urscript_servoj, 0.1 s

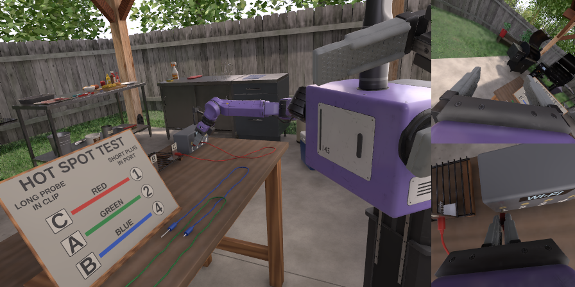R joints 125 119 64 84 48 71 -8, 335 -789 61, 41 -37 -83, -67 -74 -1, 12. L joints 155 105 78 124 64 78 17, 448 429 471, 97 -12 -21, -3 -93 37, 94. Torso joints 764. Base. Camera 596 587 515, -24 -92 -32, -96 28 -9
servoj([2.1733, 2.0755, 1.1215, 1.4629, 0.8319, 1.2412, -0.1343]) # right
rq_move(222) # right
servoj([2.7090, 1.8372, 1.3535, 2.1621, 1.1129, 1.3552, 0.2884]) # left
rq_move(0) # left
set_torso([0.764])
set_base([0.000, 0.000, 0.0000])

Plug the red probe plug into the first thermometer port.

servoj([2.1763, 2.0740, 1.1233, 1.4592, 0.8311, 1.2334, -0.1348]) # right
rq_move(254) # right
servoj([2.7085, 1.8347, 1.3523, 2.1622, 1.1118, 1.3541, 0.2911]) # left
set_base([0.000, 0.000, -0.0002])
